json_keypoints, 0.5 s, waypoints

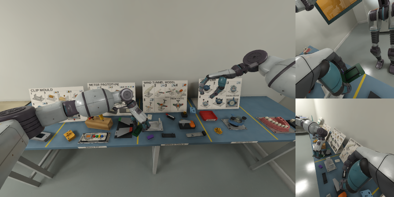R 615 -386 345, -29 30 -91, 72 69 0, 34, tips 21 31 153, 30 86 154, 6 86 154. L 562 33 105, -1 0 -100, 54 84 -1, 42, tips 21 -24 154, 30 -86 155, 6 -86 155. Base. Camera 135 -3 687, 79 -3 -61, -4 -100 0
{"right": {"points": [650.1, -422.1, 453.9, 595.7, -404.4, 345.0, 635.0, -366.8, 345.1], "thumb": [21.0, 31.0, 152.9], "index": [29.8, 85.7, 154.3], "middle": [6.1, 85.8, 154.2]}, "left": {"points": [562.8, 33.4, 225.4, 578.5, 58.9, 105.1, 545.0, 7.0, 105.6], "thumb": [21.3, -23.7, 153.6], "index": [29.8, -85.9, 154.6], "middle": [5.8, -85.8, 154.7]}, "base": [0.0, 0.0, 0.000]}

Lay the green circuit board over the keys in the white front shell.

{"right": {"points": [650.0, -422.0, 454.5, 595.8, -404.3, 345.5, 634.9, -366.8, 345.6], "thumb": [21.1, 30.8, 153.0]}, "left": {"points": [562.0, 131.2, 225.6, 561.1, 153.4, 105.3, 561.9, 106.4, 105.8], "thumb": [21.5, -32.2, 152.6], "index": [29.7, -80.7, 153.7], "middle": [5.9, -82.6, 153.9]}, "base": [0.0, 0.1, 0.000]}
